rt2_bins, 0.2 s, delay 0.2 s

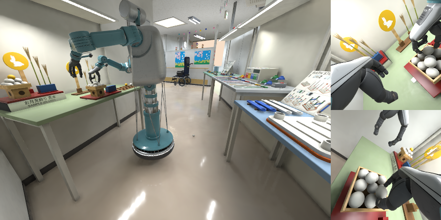R 513 4 883, 0 0 -100, 75 66 0, 24, tips 15 19 125, 15 74 126, 7 43 68. L 536 187 953, 0 -1 -100, -94 35 0, 56, tips 15 -11 124, 21 -82 125, 4 -82 125. Base. Camera -155 1148 1036, 1 -93 -37, -100 -1 -1

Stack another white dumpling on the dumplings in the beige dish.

0 123 114 136 128 128 119 189 128 128 128 128 128 128 128 128 128 128 128 128 128 128 128 105 128 128 128 128 128 128 128 128 128 128 128 128
